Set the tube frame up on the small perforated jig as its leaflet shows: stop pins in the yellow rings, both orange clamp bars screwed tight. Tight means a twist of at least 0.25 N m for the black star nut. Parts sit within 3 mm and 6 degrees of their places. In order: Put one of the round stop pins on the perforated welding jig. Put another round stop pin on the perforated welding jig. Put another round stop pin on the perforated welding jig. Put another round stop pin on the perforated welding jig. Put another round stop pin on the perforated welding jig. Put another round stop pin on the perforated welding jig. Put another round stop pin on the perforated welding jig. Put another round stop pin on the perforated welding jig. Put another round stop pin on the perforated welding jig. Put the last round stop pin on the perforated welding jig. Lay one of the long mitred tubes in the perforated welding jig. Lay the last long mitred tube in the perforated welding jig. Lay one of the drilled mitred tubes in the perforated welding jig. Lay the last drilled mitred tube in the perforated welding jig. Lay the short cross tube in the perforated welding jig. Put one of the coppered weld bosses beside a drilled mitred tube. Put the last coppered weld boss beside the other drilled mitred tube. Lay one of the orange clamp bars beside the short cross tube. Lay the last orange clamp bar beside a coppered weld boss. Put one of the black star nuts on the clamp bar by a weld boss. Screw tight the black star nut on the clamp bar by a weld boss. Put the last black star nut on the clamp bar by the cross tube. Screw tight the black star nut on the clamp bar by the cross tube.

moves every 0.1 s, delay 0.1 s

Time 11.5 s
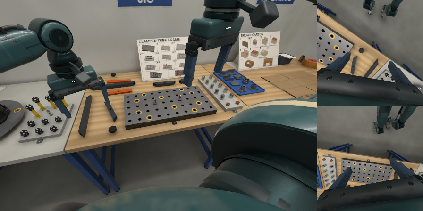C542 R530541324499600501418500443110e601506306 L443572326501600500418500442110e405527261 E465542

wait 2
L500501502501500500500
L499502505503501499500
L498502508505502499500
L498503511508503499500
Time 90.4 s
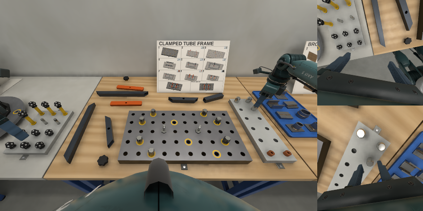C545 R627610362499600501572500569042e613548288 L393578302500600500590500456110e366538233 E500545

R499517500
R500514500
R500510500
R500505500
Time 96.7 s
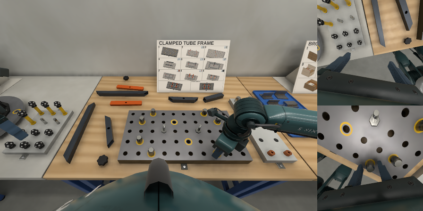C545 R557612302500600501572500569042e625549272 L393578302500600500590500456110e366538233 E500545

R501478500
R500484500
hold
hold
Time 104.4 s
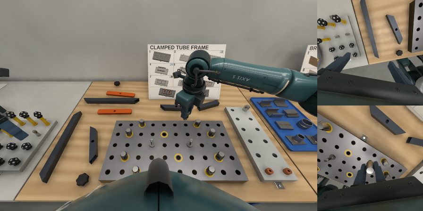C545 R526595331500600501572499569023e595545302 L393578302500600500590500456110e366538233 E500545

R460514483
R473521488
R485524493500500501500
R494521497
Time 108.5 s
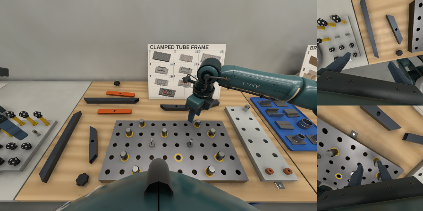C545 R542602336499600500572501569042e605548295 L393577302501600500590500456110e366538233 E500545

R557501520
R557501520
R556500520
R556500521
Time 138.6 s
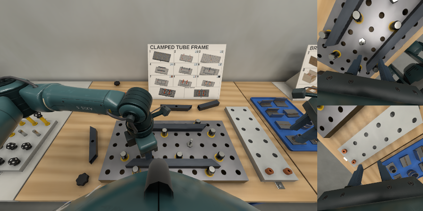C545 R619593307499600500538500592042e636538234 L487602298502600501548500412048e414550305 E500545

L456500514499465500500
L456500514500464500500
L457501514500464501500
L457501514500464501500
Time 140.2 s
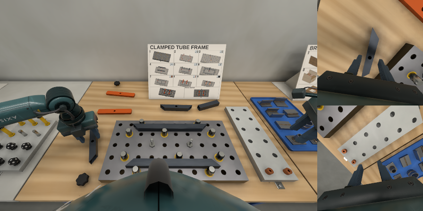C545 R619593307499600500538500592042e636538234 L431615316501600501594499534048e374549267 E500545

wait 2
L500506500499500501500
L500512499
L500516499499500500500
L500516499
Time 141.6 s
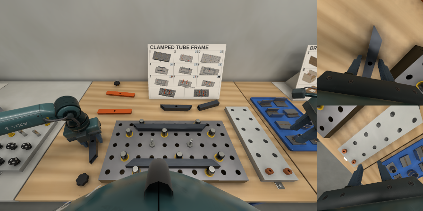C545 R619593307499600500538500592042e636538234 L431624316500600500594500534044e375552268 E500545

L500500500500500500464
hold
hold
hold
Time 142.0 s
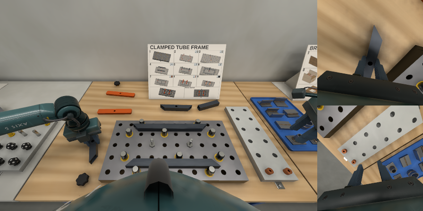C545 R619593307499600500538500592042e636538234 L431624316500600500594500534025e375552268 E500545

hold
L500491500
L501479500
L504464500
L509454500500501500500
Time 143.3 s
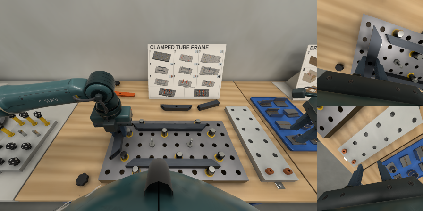C545 R619592307499600500538500592042e635538234 L468601311499600501600501504025e393549293 E500545

L519509498500503500500
L507510499
L501507499
L500502500
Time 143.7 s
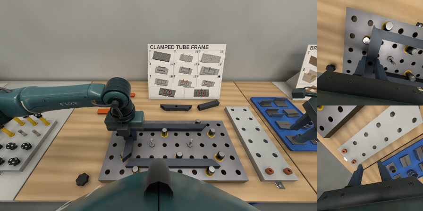C545 R619593307499600500538500592042e635538234 L475604310499600501600501500025e401552298 E500545

hold
hold
hold
L501503498495500499500
L502507497491500499500
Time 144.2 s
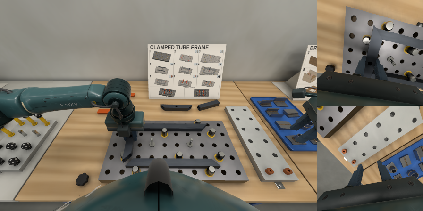C545 R619592307499600500538500592042e636538234 L475605310500600501600500500025e401552298 E500545

L502509498493500499500
L501507499
L500505500
L499503501
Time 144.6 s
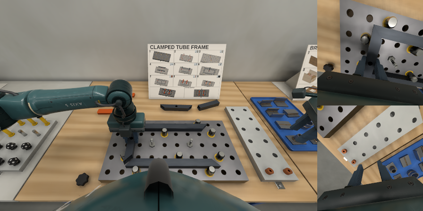C545 R619593307499600500538500592042e636538234 L476608309501600492600499500025e402554298 E500545

L499502503e499497500
L500501503
L500502502502500500500
L500505500503500500500
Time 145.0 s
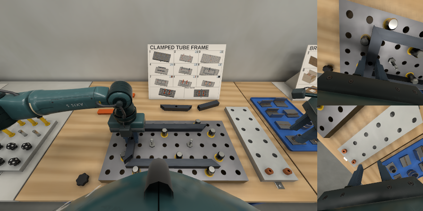C545 R619593307499600500538500592042e636538234 L476610310501600493600499500025e401554298 E500545

L500507499504500500500
L500509498504500500500
L500510498503500500500
L500510498
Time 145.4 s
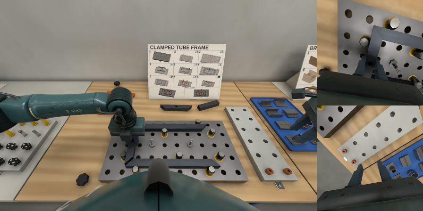C545 R619593307499600500538500592042e635538234 L476613309501600498600499500025e401555297 E500545

L500506499501500500500
hold
hold
L500502500500500500523
hold
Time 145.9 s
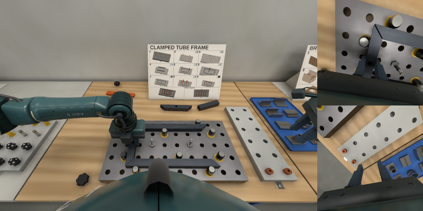C545 R619593307499600500538500592042e635538234 L476615309501600499600499500025e401557297 E500545

hold
hold
hold
hold
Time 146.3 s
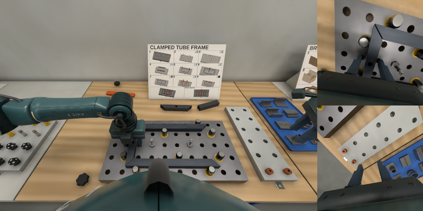C545 R619593307499600500538500592042e636538234 L476616309501600499600499500048e401557297 E500545

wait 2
R492501505500499500506 L500491500
R483502511 L498481500
R470503520500498500500 L486471500500495500500
R459504527500497500500 L473466500500487500500
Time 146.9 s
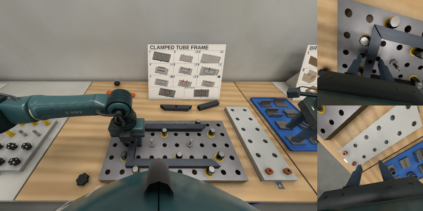C545 R615593309499600500538500593048e635539237 L475612309501600499600499500048e400555297 E500545

R450504532500496500500 L457472499500477500500
R448505534501495500500e489503553 L446483498500470500500
R448506534501494500500 L444490498500466500500
R447505535501494500500 L447492498500464500500
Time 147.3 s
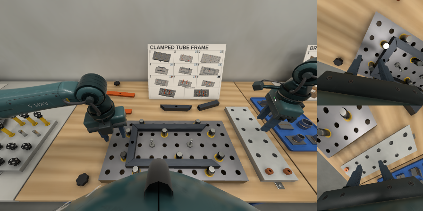C545 R596595322499600500532500595048e632541256 L459600309501600500596499529048e386549286 E500545

R446506534500494500500 L450493499500463501500
R447506534500493500500 L451494499499463501500
R447505535501493501500 L450493498500464500500
R447505535501493501500e461501545 L449493498500465500500
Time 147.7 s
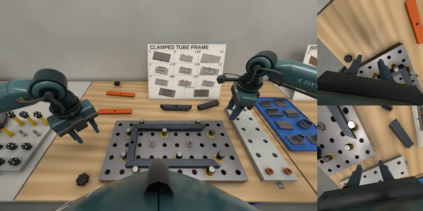C545 R573597337500600500523500597048e621543279 L437597308501600501566499575048e373545267 E500545

R447505535501494500500 L449493498500467501500
R447505535501494500500 L451494499500470501500
R448506535501494500500 L458495499500477500500
R447507535500494500500 L465495499500483500500
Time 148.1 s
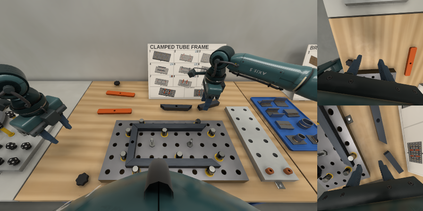C545 R551599352499600500514500599048e603544298 L415594308500600501523499597048e367541249 E500545

R452511531500495500500 L475496499500490501500
R459517527501497501500 L483498499499495501500
R472524519501498501500 L492499499500498500500
R485528511 L498499500
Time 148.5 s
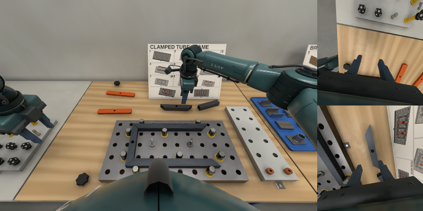C545 R530604365499600500507500600048e579546309 L404592307500600501506499600048e366539242 E500545

R495524505 L500499500500500500500
R499518502
R500509501
hold
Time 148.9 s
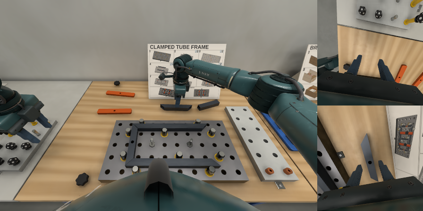C545 R526614368499600500506500600048e572551310 L403592307500600501505499600048e366539241 E500545

hold
hold
hold
R501506499
R501512499500499499500
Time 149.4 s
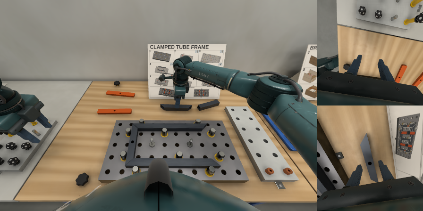C545 R526614369499600500506500600048e572551310 L403592307500600501505499600048e366539241 E500545

R501516499
R500516500
R500514500
R500509500
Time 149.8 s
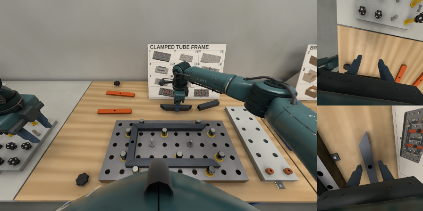C545 R526621368500600500505500600048e571554309 L403592307500600501505499600048e366539241 E500545

hold
R500502500
R500501500500500500460
R500500500500500500460
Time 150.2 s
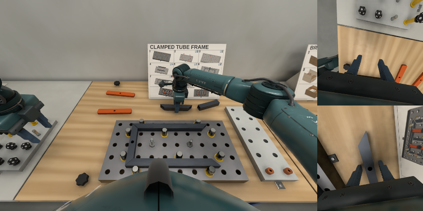C545 R526623368500600500505500600048e571555309 L403592307500600501505499600048e366539241 E500545

R500500500500500500460
R500500500500500500465
hold
hold
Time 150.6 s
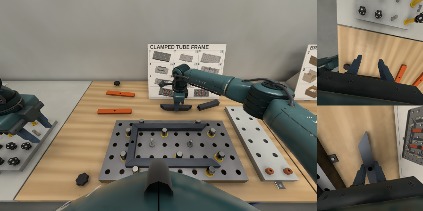C545 R526623368500600500505500600025e571555309 L403592307500600501505499600048e366539241 E500545

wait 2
R500492500
R500481499
R501466498 L500500500
R503455494500502500500
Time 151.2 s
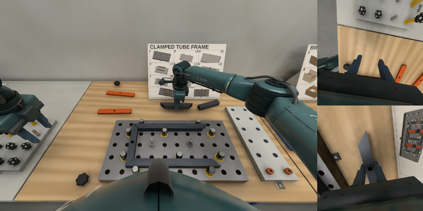C545 R526618368500600500505500600025e572554309 L403592307500600501505499600048e366539241 E500545

R509454482500513500500
R514460470500524500500
R518476461500531500500
R519490458499534500500
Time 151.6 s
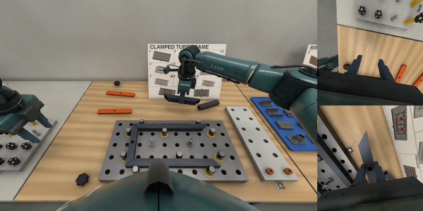C545 R530600359500600502528499596025e583546308 L403592307500600501505499600048e366539241 E500545

R519498458499535500500
R518499460499535501500
R517500460499535501500
R517500461499535501500
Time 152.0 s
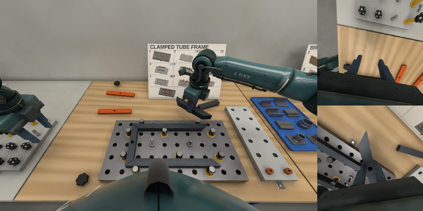C545 R538599341500600501572499569025e599545300 L403592307500600501505499600048e366539241 E500545

R517500460499535500500
R518500459499534500500
R518501458500532500500
R518502460500528500500
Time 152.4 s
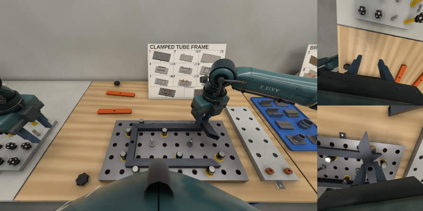C545 R545599324500600502597500526025e611546291 L403592307500600501505499600048e366539241 E500545

R515505465499521500500
R512508473499514500500
R506511484499507500500
R502512493e504502495
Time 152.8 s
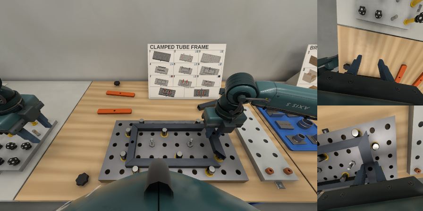C545 R551602311500600502600500499025e619547281 L403592307500600501505499600048e366539241 E500545

Re501499499
R500502501
hold
hold
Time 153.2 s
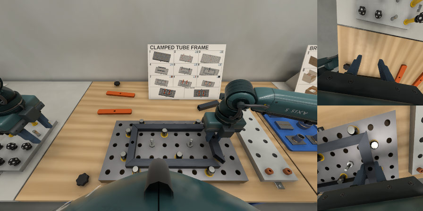C545 R551605310500600501600500498025e620548280 L403593307500600501505499600048e366539241 E500545

hold
R500503499496500501500
R500506498492500501500
R500507499493500500500
R500507500
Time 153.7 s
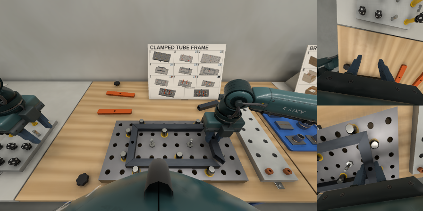C545 R551607310499600495600501498025e619549281 L403593307500600501505499600048e366539241 E500545

R500505500
R500503501
R500501503
R500501503
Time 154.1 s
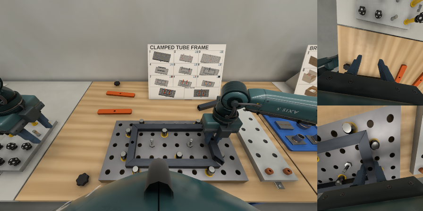C545 R551609310499600493600500498025e619550281 L403593307500600501505499600048e366539241 E500545

R500502502502500500500
R500505500503500500500
R500508499504500500500
R500509499504500500500
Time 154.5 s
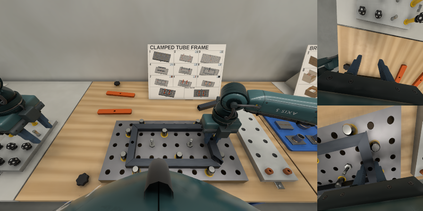C545 R551610311499600495600500498025e619550281 L403592307500600501505499600048e366539241 E500545

R500510498503500500500
R500510498502500500500
R499506499
hold
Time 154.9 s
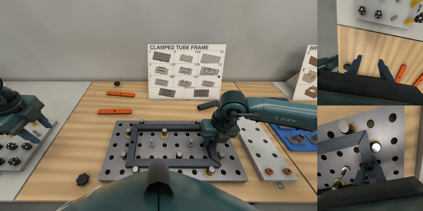C545 R551615310500600500600500498025e619552280 L403593307500600501505499600048e366539241 E500545

hold
R500502499500500501523
hold
hold
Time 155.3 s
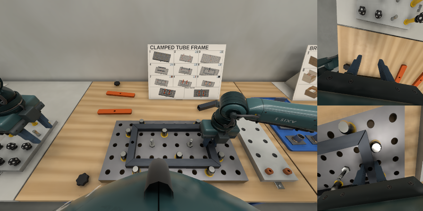C545 R552615311500600500600500498025e620552280 L403593307500600501505499600048e366539241 E500545

hold
hold
hold
hold
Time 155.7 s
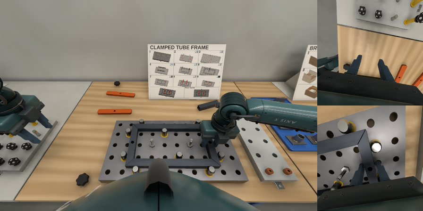C545 R551615310499600500600501498040e620552280 L403593307500600501505499600048e366539241 E500545

hold
hold
hold
R500492501
R501483503
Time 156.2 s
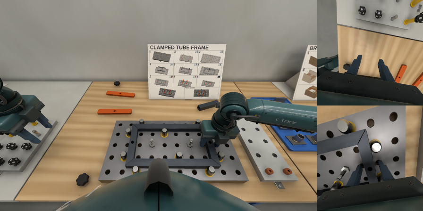C545 R551615310499600500600501498048e620552280 L403593307500600501505499600048e366539241 E500545

R504474512500504499500
R507471524500509499497
R512478539500518500500
R516490550500526500500e491493512
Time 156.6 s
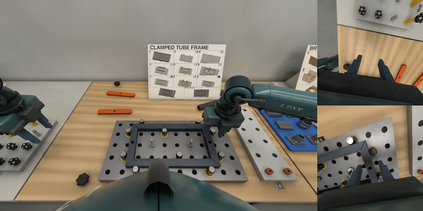C545 R554604318500600500599500489045e620549281 L403593307500600501505499600048e366539241 E500545

R517498554500531500500
R516500554500534500500
R516500553501535500500
R516500553501535499500
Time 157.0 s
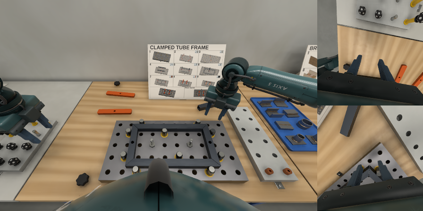C545 R561603340499600500583500445045e615547286 L403593307500600501505499600048e366539241 E500545

R516501553501534499500
R516502553501533499500
R515508549501528500500
R513515543501522500500
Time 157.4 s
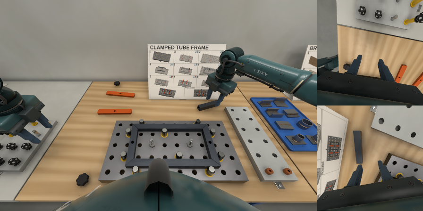C545 R568603362500600500548500412045e606548295 L403593307500600501505499600048e366539241 E500545

R510522529501514499500
R505525516501507499500
R502522507
R501516502
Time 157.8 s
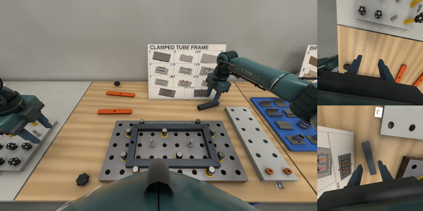C545 R571612373500600500531500405045e596551301 L403593307500600501505499600048e366539241 E500545

R500508501
R500503500
hold
hold
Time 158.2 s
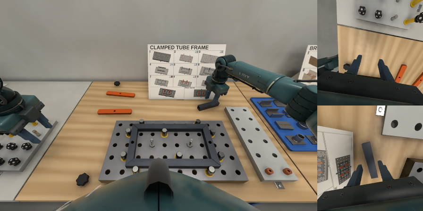C545 R571615373500600501531501405045e594553302 L403593307500600501505499600048e366539241 E500545

hold
R500506500
R500513499
R499517499
R499516500
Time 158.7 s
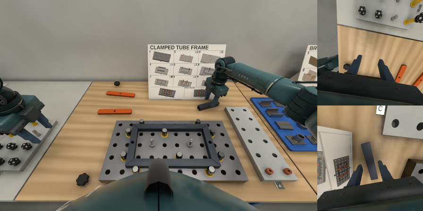C545 R572618373500600501531501405045e594554301 L403593307500600501505499600048e366539241 E500545

R500513500
R500510500
hold
hold
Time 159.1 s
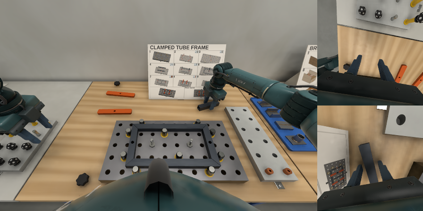C545 R572623373500600501531501405045e593557301 L403593307500600501505499600048e366539241 E500545

R500500500
R500500500501500500460
R500500500501500500460
R500500500500500500460
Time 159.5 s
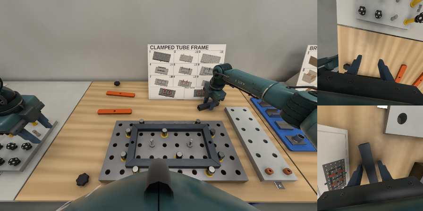C545 R571624373500600502531502405039e593557301 L403593307500600501505499600048e366539241 E500545

R501500500500500500466
R500500500
hold
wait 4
R500491500
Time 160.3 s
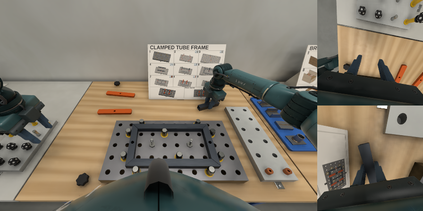C545 R571624373500600502531502405025e593557301 L403593307500600501505499600048e366539241 E500545

R500480500
R498463498
R494453493500498500500
R483454482499491500500
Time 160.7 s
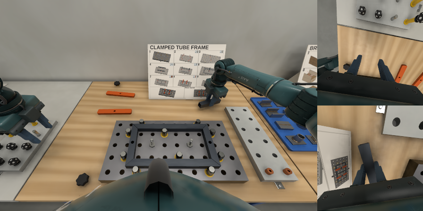C545 R571618372500600502531502405025e596553301 L403593307500600501505499600048e366539241 E500545

R473463470499484500500
R464478461500478500500
R459492455500474500500e511496493
R457499453499471500500e506498496
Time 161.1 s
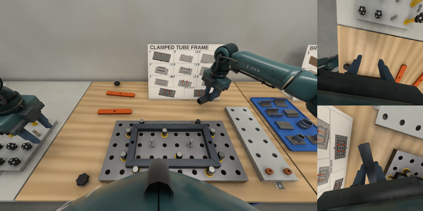C545 R561600361500600502550502414025e602547298 L403593307500600501505499600048e366539241 E500545

R457500453499469500500
R456500452499468500500
R456500452499468500500
R456500453499470501500
